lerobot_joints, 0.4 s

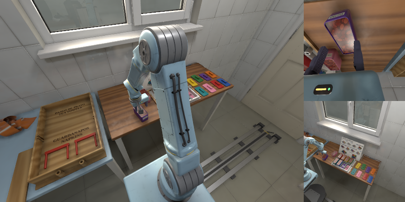R joints 4 24 8 123 -16 39 -10, 470 13 98, 0 0 -100, -13 99 0, 64. Torso joints 472. Base. Camera 11 148 661, 61 -32 -72, -46 -89 0
{"j1.pos": 4.5, "j2.pos": 24.0, "j3.pos": 7.7, "j4.pos": 122.8, "j5.pos": -15.6, "j6.pos": 38.8, "j7.pos": -10.2, "grip.pos": 89, "t1.pos": 472.2, "forward.pos": 0.0, "left.pos": 0.0, "turn_left.pos": 0.0}

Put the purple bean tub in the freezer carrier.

{"j1.pos": 4.1, "j2.pos": 25.2, "j3.pos": 7.8, "j4.pos": 122.8, "j5.pos": -15.5, "j6.pos": 37.5, "j7.pos": -9.8, "grip.pos": 89, "t1.pos": 472.0, "forward.pos": 0.0, "left.pos": -0.1, "turn_left.pos": 0.0}
